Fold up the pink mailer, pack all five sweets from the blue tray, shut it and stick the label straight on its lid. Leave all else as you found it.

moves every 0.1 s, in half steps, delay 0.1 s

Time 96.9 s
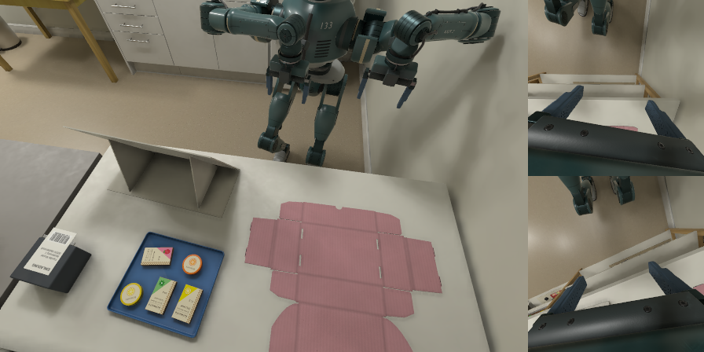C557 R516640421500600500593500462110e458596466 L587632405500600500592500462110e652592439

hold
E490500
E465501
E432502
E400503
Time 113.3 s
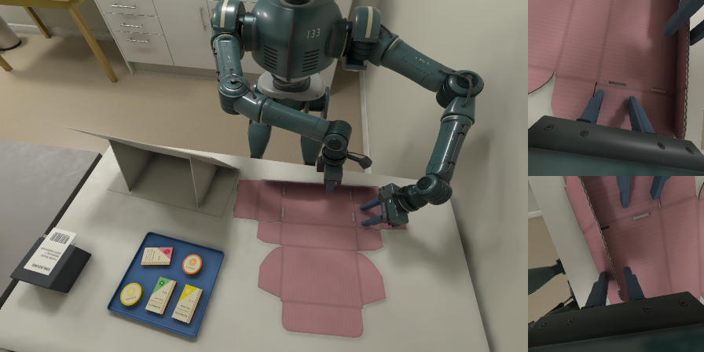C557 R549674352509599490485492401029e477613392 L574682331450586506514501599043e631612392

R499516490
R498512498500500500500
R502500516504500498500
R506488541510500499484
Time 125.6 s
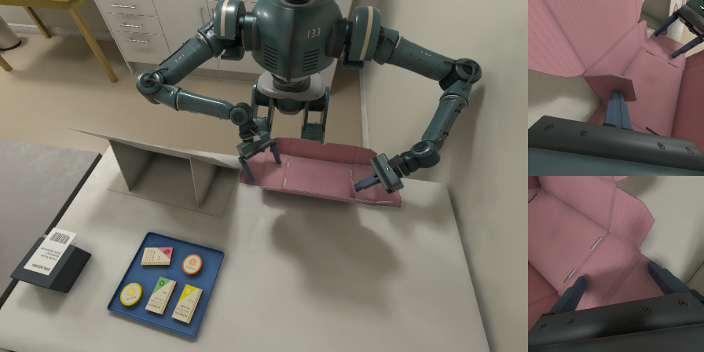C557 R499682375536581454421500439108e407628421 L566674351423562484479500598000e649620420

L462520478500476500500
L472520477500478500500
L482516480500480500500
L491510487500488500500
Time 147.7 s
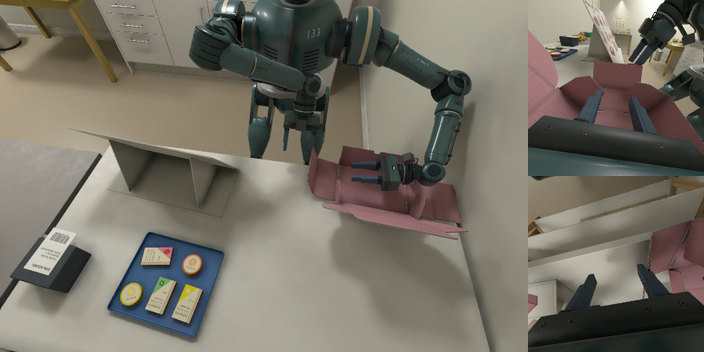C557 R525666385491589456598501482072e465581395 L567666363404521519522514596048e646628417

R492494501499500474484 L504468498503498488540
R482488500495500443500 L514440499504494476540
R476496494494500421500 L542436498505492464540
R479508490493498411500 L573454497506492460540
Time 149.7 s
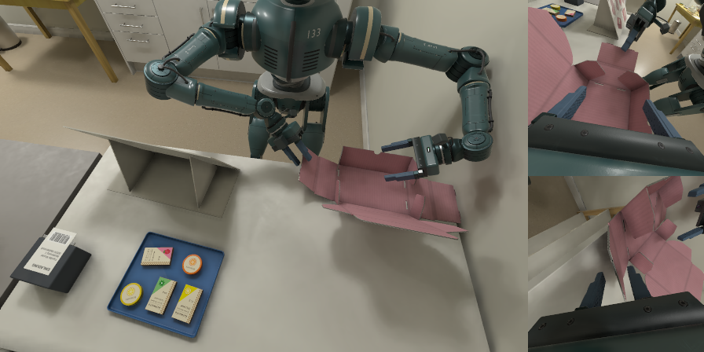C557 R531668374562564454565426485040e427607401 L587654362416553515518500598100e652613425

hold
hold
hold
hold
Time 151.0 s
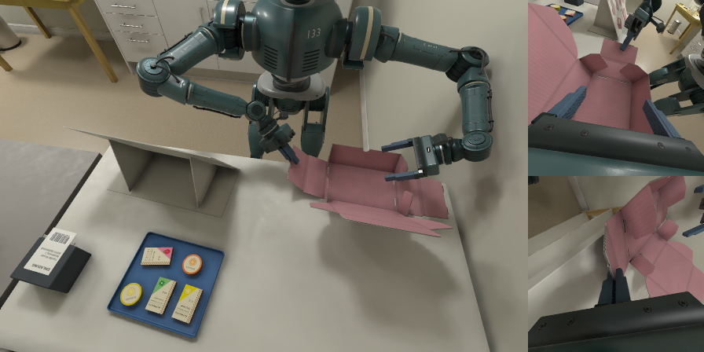C557 R522669375563564455565426486002e417607407 L587654362416553515518500598100e652613425

R418500516500498500500e430496576
R416500514500498500500e436486578
R416502514502498500500e446480579 Le500500500
R420502514e452478578
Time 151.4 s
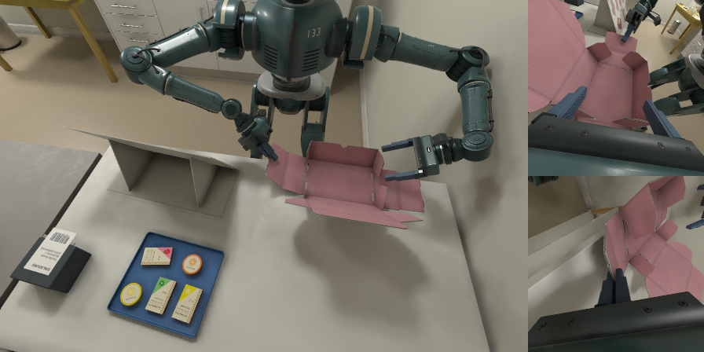C557 R505669379564564456566426488002e402607423 L587653362416553515518500598100e652613425

R435500512500500502500e466478563
R453498508500500502524e480484544
R476500504e490492523
Re495498510
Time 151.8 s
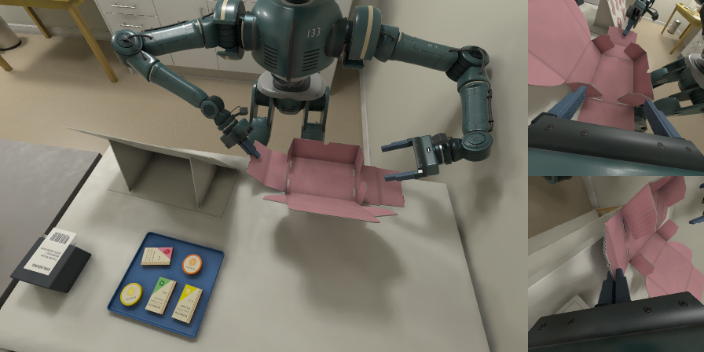C557 R491669381564564457566426488002e395603437 L587654362416553515518500598100e652613425

R498500500500500500500
hold
hold
hold
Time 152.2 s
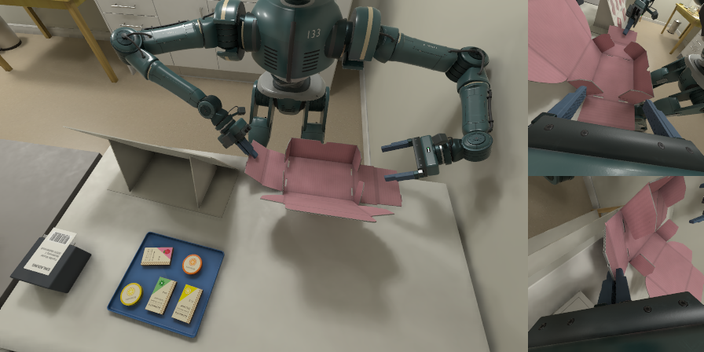C557 R490669381564564457566426488008e394603438 L587654362416553515518500598100e652614425

hold
hold
hold
R498498502
R485478513502500504500e492484523
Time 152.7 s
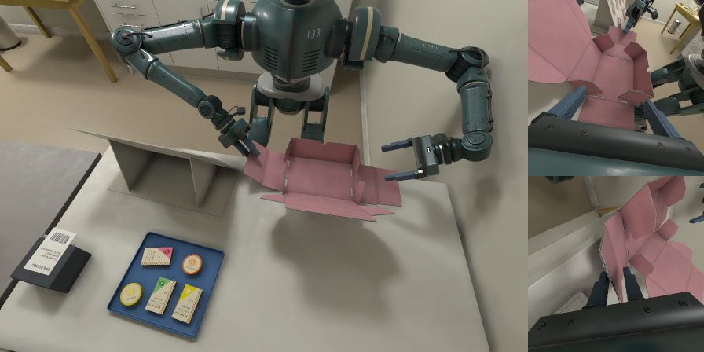C557 R490669381564564457566426488026e394603438 L587654362416553515518500598100e652614425

R476456520505498511500e486474539
R499440512511496527500e509452491
R536436497516494546540e550422416
R572448481519494554540e594424358
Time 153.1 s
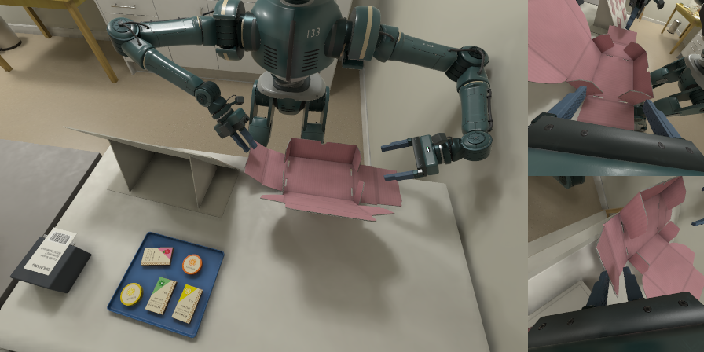C557 R488659384555574462576436486026e394597441 L587653362416553515518500598100e652613425

R595468471519494554540e626456339
R612488469518496546540e649482348
R620498467514498540540e669480374
R618508467513498533539e672478408
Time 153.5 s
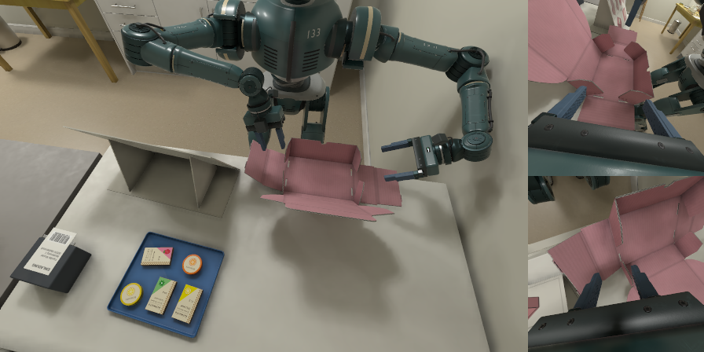C557 R508654377526593474594469483058e418586410 L587654362416553515518500598100e652613425

R614518467511498533500
R595544471507498529500
R577570473506498525500
R552578479502500518500
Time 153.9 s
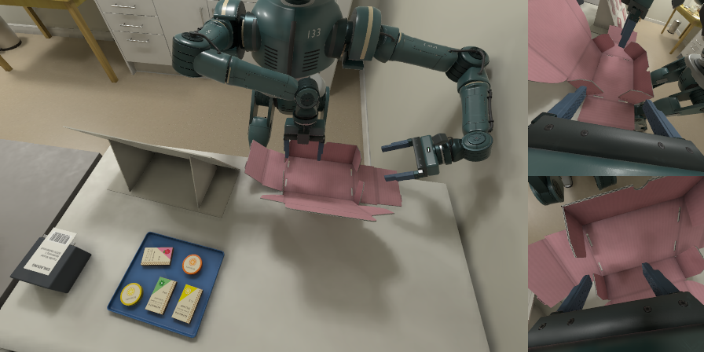C557 R530660371504598482598493482092e453585395 L587654362416553515518500598100e652613425

R534568483501500512500
R517540490
hold
R498502498
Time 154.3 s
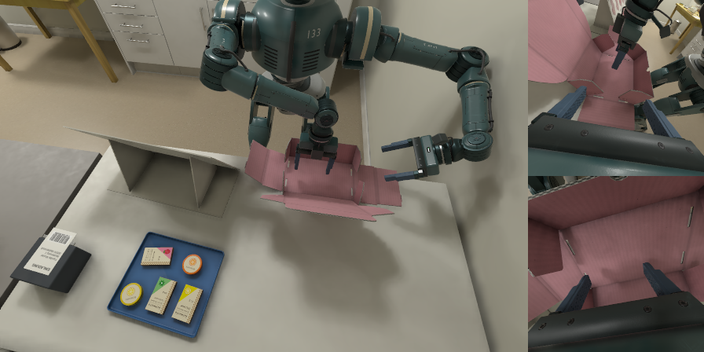C557 R536672368496599483598501482092e469593392 L587654362416553515518500598100e652613425

hold
hold
hold
R494540497 L465504487503498514508
R490576495500498502500 L430510473509498531500
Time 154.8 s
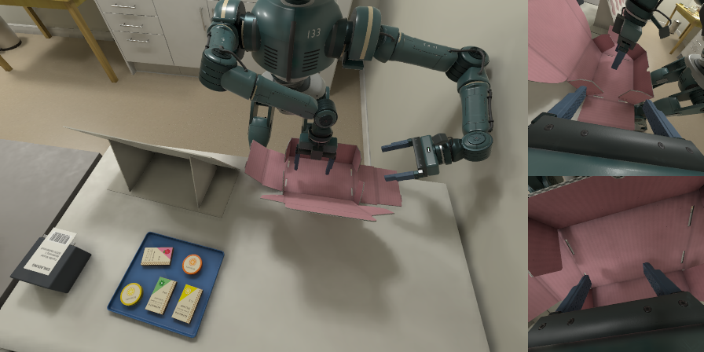C557 R536672368497598483598500482092e468593392 L587654362416553515518500598100e652613425

R492574497 L410522475518496544500
R496540498 L415528488522494546500
R500520502 L442528498517494532500
R498524502 L478524500509498513500
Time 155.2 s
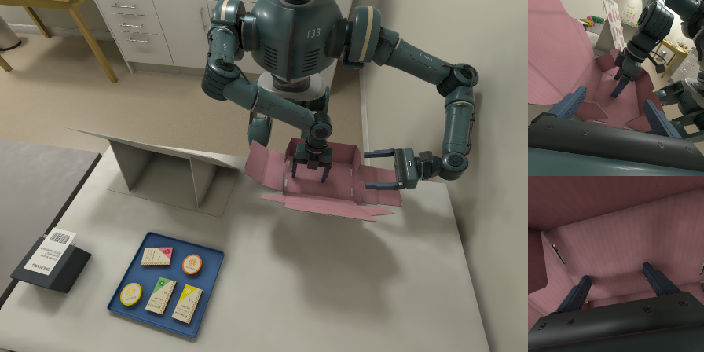C557 R535683367497598482599500483092e469599391 L571657358405526517516494599100e647624417

R498524502 L499516508
L502510518
L504506524502498498500
L505506527506498499497
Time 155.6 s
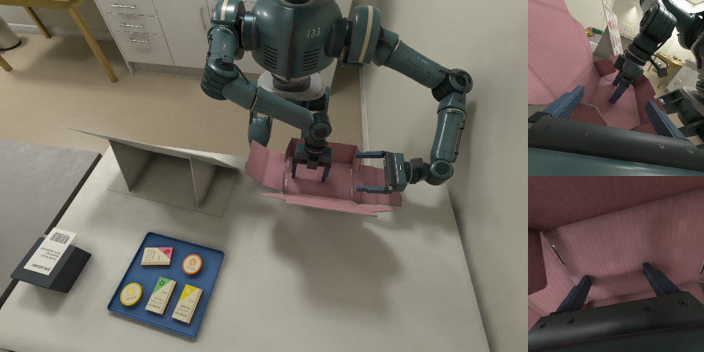C557 R535683367497598482599500483092e469599391 L568660360403520517515492598108e646627417

L506510525504500498500
L506514523498502500488
L503518514494502499500
L500516504492502501487
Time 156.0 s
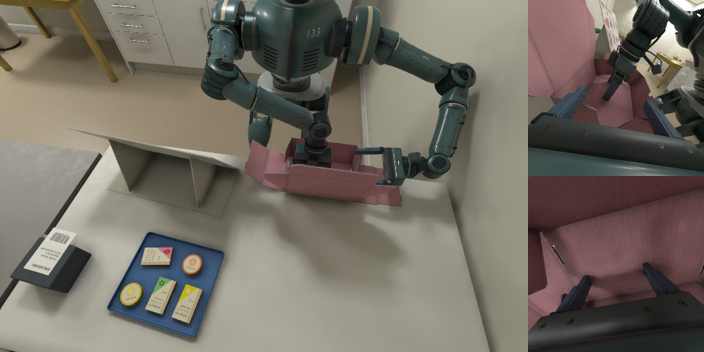C557 R535683367497598482599500483092e469599391 L569661365403520516515491599096e649624421

L498514496
L498514496498502500485
L498516496498502498500
L499516494494502499483
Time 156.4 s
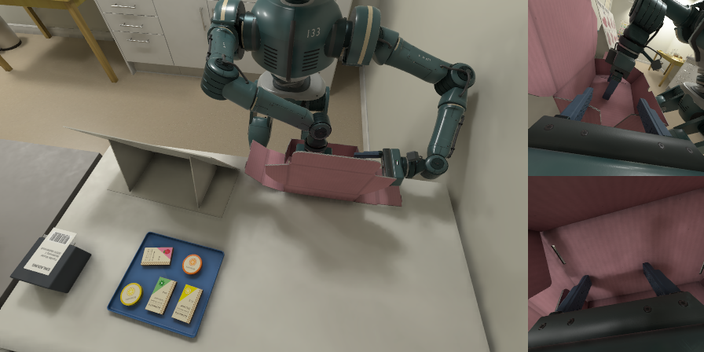C557 R535683367497598482599500483092e469599391 L569663366403520516516496599074e649625421

L499518494490502499500
L497518494490502501492
L498522496490502499500e495504491
R498518502 L500526498494502499496
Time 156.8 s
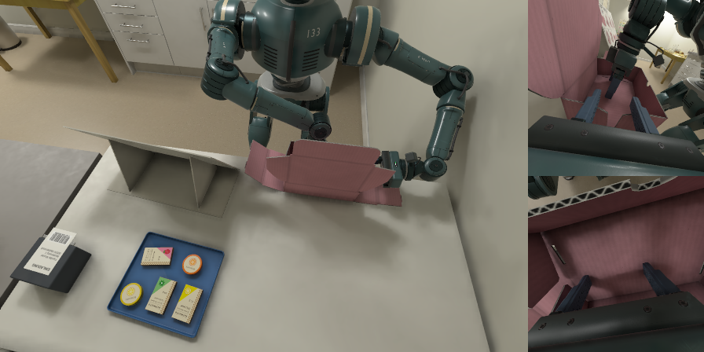C557 R535683367497598482599500483092e469599391 L568664365403520516517502599051e648627420

R500484502 L502528498
R498442504502500502500
R491400505502500498500
R477388512503500492460
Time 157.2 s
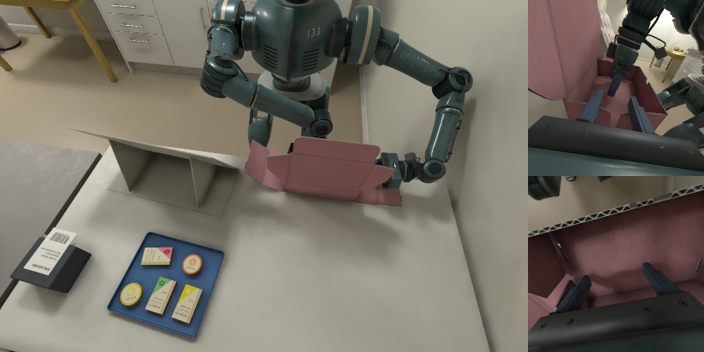C557 R535678368497598483599500483092e468596391 L568665364403518517518506598044e647627419

R445406529504500484460
R411434544504498476460
R387464551507498471460e328488552
R374480552507498469460
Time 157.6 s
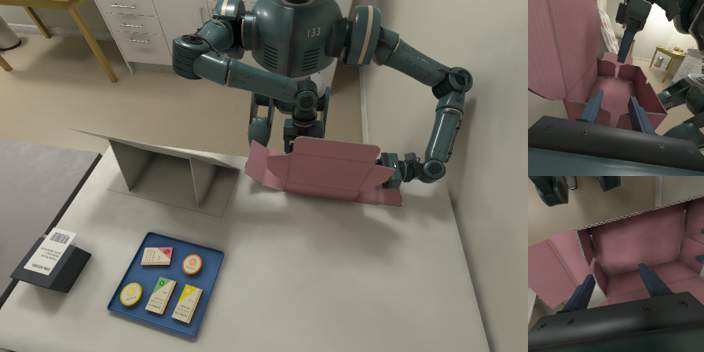C557 R524658374507598484598490484073e448586395 L568665364403518517518506598045e647627419

R372490554507498471460
R372498554507496471460
R381520551507496469460
R395544548507496469463e386566644
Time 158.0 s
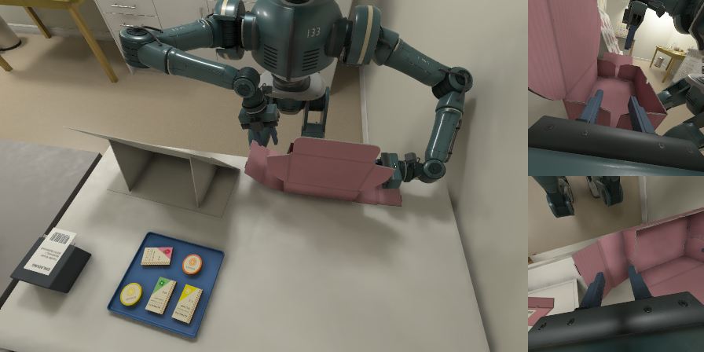C557 R497655385529595488594469485037e411591415 L568665364403518517518506598045e647627419

R414560540504498474500e419558629
R439558530502498480500e450544600
R468538515
R489514505502500496500
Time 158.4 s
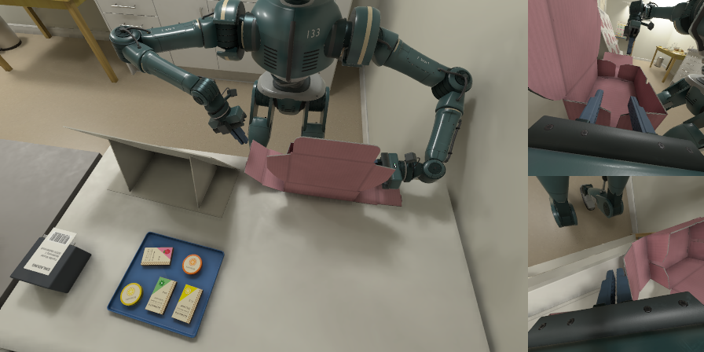C557 R479665394547588491586452486001e393603441 L568665364403518517518506598045e647627419

hold
R500502496
R504506496
R529524495
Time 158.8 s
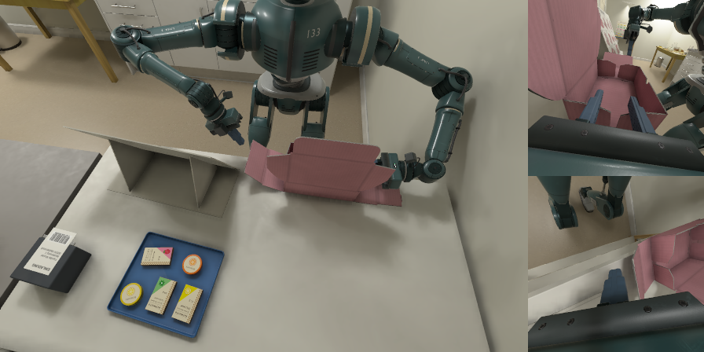C557 R478666395549587492586450485000e392604444 L568665364403518517518506598045e647627419

R553538491500500502510
R553518487499502508500
R540482482499502512524
R538454478498502518500
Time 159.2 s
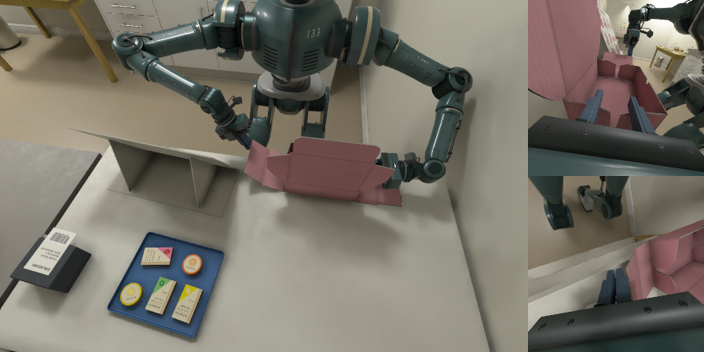C557 R486671394547588491587452485008e396605434 L568665364403518517518506598045e647627419

R544444476498502522521
R552448479496504526500
R556456483489506527522e578436423
R568466482486506525500e596436423
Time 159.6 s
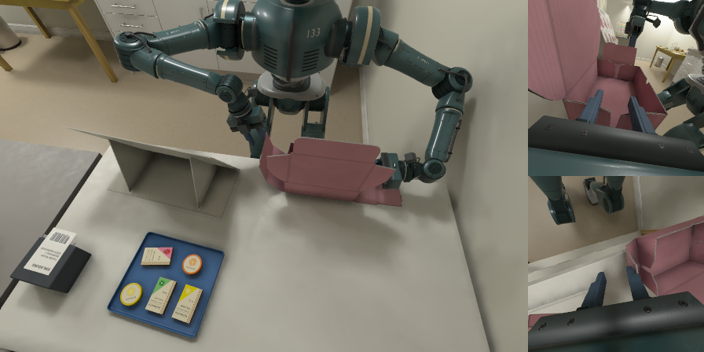C557 R494661390533594489592465484038e406596419 L568665364403519517518506598045e647627419

R574474483486506523517
R568486482486504523500
R551496487486504521500
R529500491491502511500
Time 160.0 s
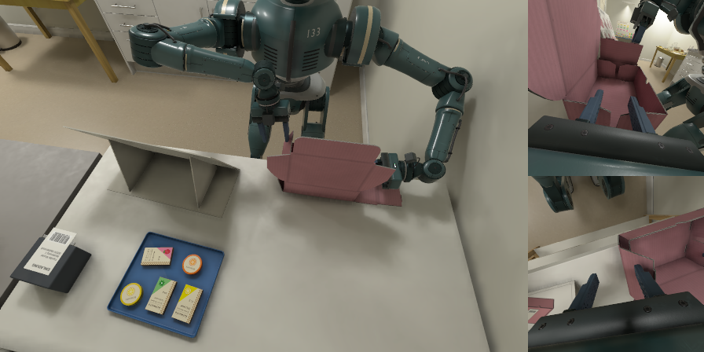C557 R508655387515596478597481483064e427584405 L568665364403518517518506598045e647627419

R511502495
R500502496500500500500
hold
R504504496498500502506
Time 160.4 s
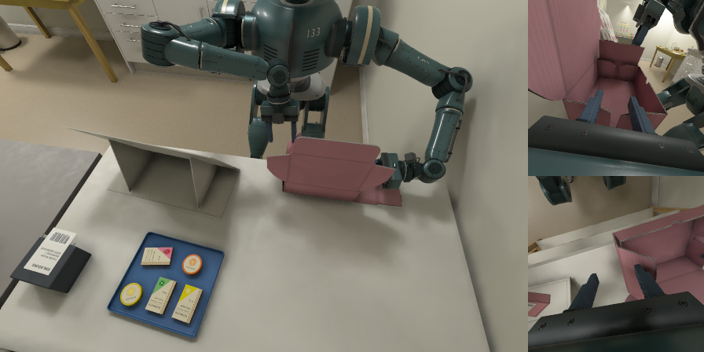C557 R512655386510596473597485483064e434582402 L568665364403519517518506598045e647627419

R517510488489500513500
R532520477480502524506
R537532465473504526500
R534540459470502521500
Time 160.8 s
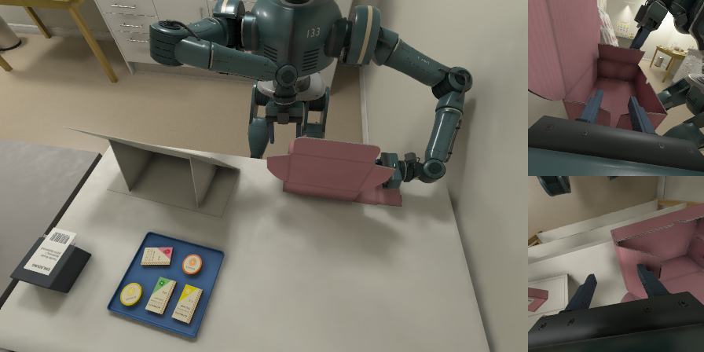C557 R515656384502594466598492484072e443580399 L568665364403519517518506598045e647627419

R523544452472500515500
R513546445475500510500
R504542438481502506500
R502538442488500503489
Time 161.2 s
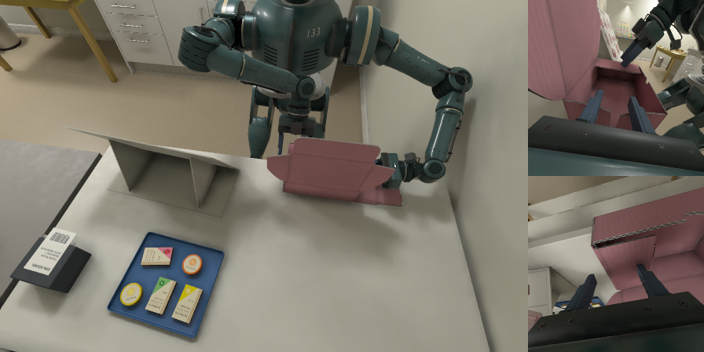C557 R520665375491585448599500484072e459583395 L568665364403518517518506598045e647627419

R497536464
R493540485498500502476
R488540497
R486538501502500500477
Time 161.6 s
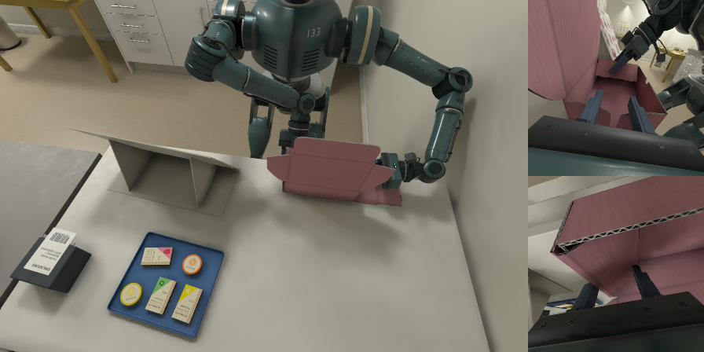C557 R520672368490582443599501484053e462588393 L568665364403519517518506598045e647627419

R486530501
R486524501502500500475
R486514501
R484508500502502502490
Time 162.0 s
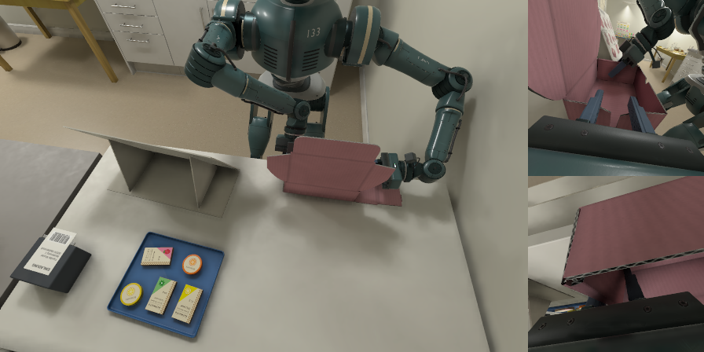C557 R518677368491582443599500484025e460590392 L568665364403519517518506598045e647627419

R484506500502502504490
R486504501503502506490
R488504501503502506490
R490502501503502506491
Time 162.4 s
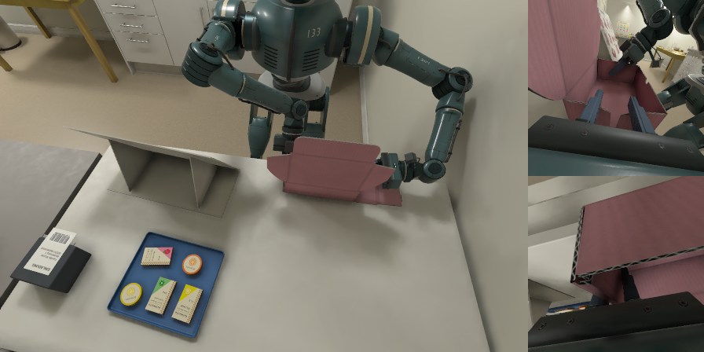C557 R517677368493581442599498484018e459590393 L568665364403518517518506598045e647627419

R492502499501502506492
R494504499502502504493
R496504500502502504495
R498504498502502502495
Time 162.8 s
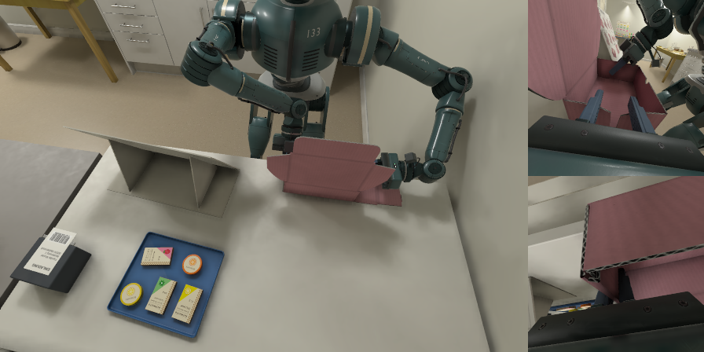C557 R516677368491581443599500484009e459590393 L568665364403519517518506598045e647627419

R498504498502502502495
hold
R498506498502502502507
R496516498
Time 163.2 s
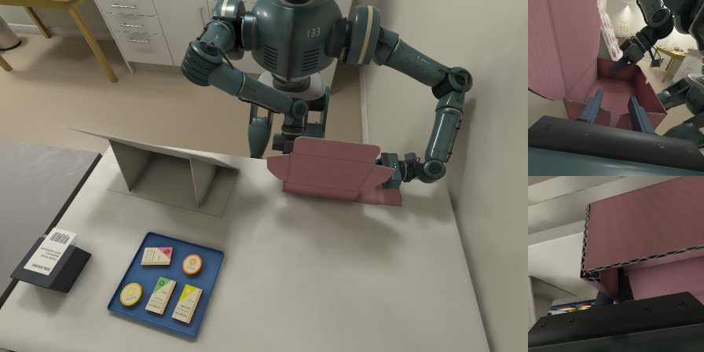C557 R516677368491581443599500484009e459590393 L568665364403519517518506598045e647627419

R494524495
R494524495
R496520496502502502507
R496514496
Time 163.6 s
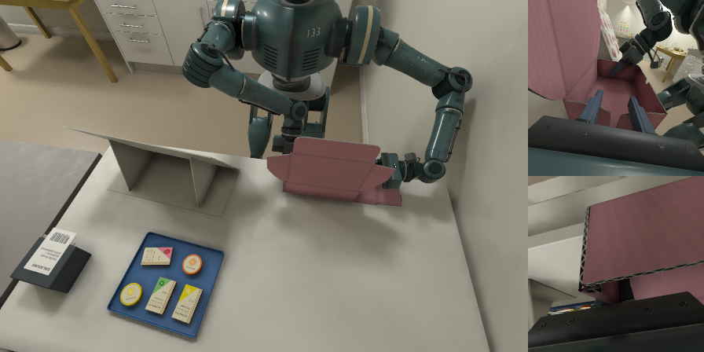C557 R515679368491581443599500484010e459591392 L568665364403519517518506598045e647627419

hold
hold
R496512496502502500490
hold
hold
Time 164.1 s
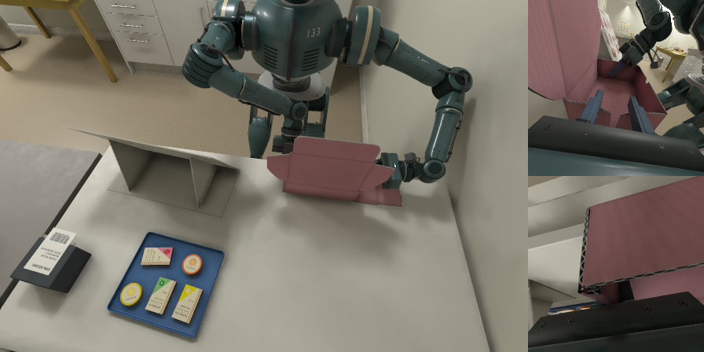C557 R516679368491582443599500484009e459591392 L568665364403519517518506598044e647627419

R494514495
R495524493
R495532493
R495536493
L500522500502500496500
hold
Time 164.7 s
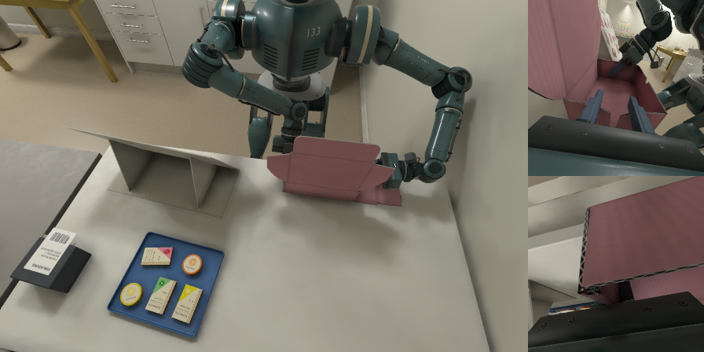C557 R516679368491582443599500484009e459591392 L568665364403519517518506598044e647627419

R495534493
hold
hold
R495540493502502502507
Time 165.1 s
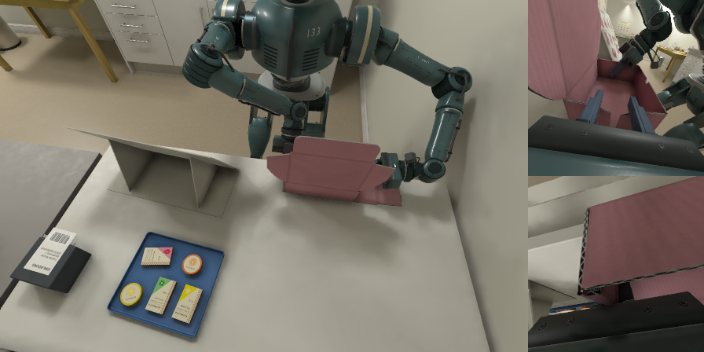C557 R516679368491582443599500484009e459591392 L568665364403519516518506598044e647627419

R495544493
R495540491
R493538489
hold
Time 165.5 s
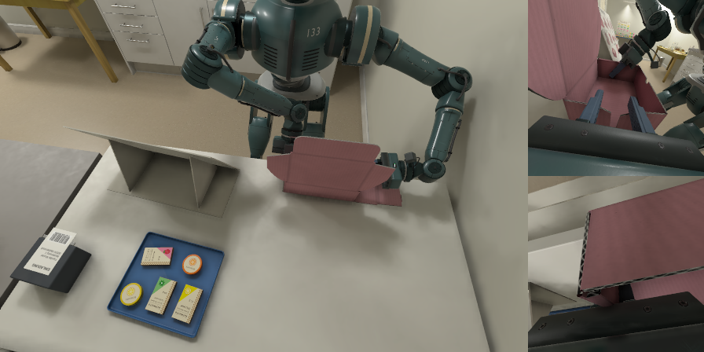C557 R516680369491584446599500484010e459592392 L568665364403519516518506598044e647627419

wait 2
R494522495496500502490 L502500500
R496510500500498502500 L504478498502500496460
R496506500 L516464498500500496460
R496506502 L527464495500500498460
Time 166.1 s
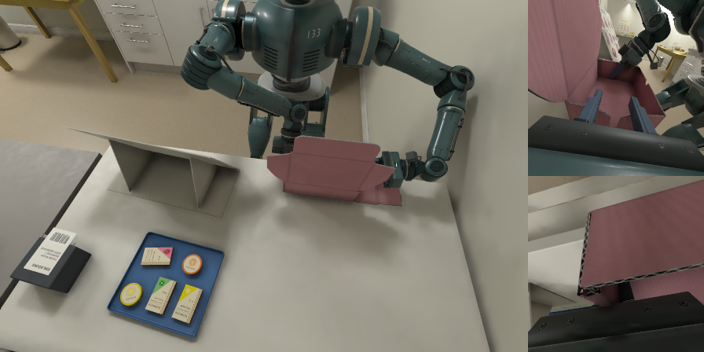C557 R516680369491584447599500484009e458592392 L569663364403520516518505598043e648626420

R486506503 L520480496500500500461
R471506505
R457506510498502502500 L500500500
R449506513
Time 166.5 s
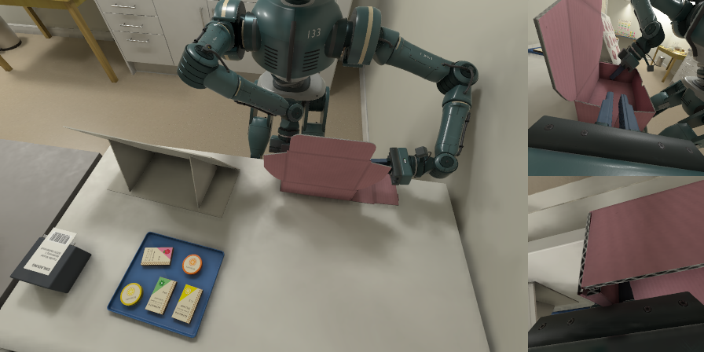C557 R512680370491584447599500484009e456591393 L572659363403520516518505598007e649623421

R445506513
R445506511
R445506513e463488512
R445506513 L494500497500498498500
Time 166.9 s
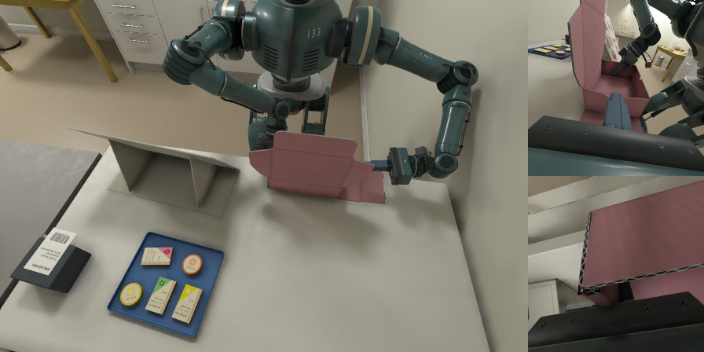C557 R502680373491584447599500483009e447589395 L572659364403520516518505598000e649623421

R451504511498502504500 L471484491503480488500
R461504508 L446468481506460476500
R478504504 L434462478509448471500
L434462474507448473500
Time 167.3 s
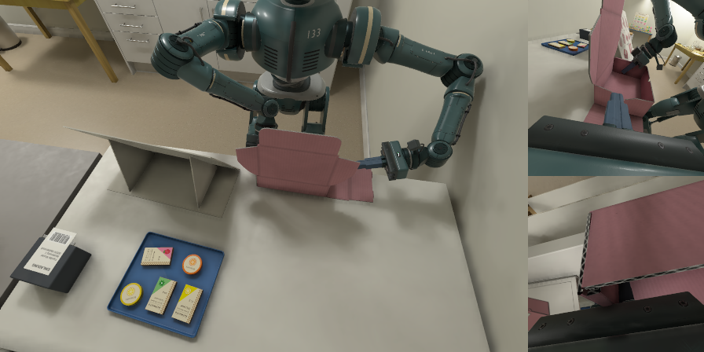C557 R493680375490584447598500482009e440587398 L565655361405531499500501600000e651619424

R496506500 L451470449504466484500
L470480419501486494500
L479492406e465542430
L483498422
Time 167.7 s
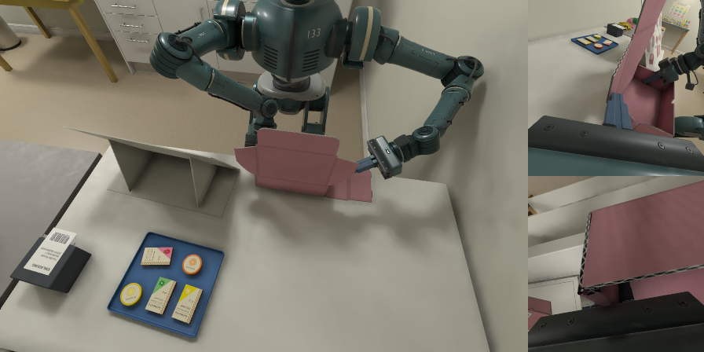C557 R493680375490584447598501482009e439587398 L556649349410541482480500598000e650618421

L507504487
L541514558500500498500
L571532593500516482500
L586548591499536464500
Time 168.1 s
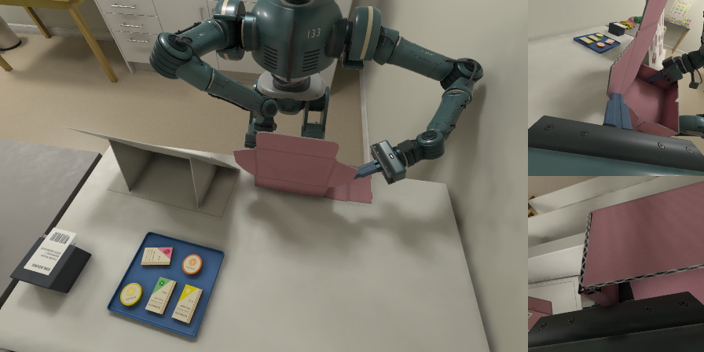C557 R493680375490584447598501482009e440587398 L560651351411542483481500598000e649619419

L591558579498550456500
L591558573492556455500
L579552558475560463500
L564544540460566476500
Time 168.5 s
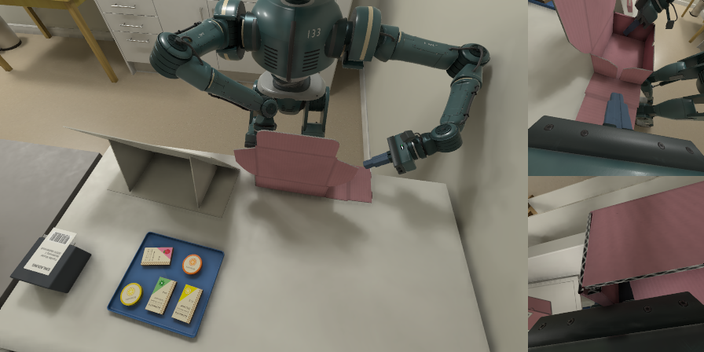C557 R493680375490584447598501482009e440587398 L578662366426567509517506598000e653612427

L552540527449572487500
L544538520442576492500
L540536518440578496500
L540534518440576498500
